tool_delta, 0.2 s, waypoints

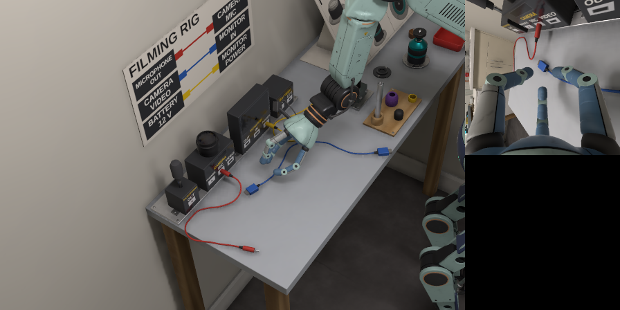R -16 1248 1137, -73 58 -37, 52 82 26, 37, tips 0 -26 147, 23 13 146, -23 13 147. Base. Camera 1309, -7 73 68, 100 9 0

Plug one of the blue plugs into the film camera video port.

R499499520500493495500t500500500i500500500m500500500 B500500500
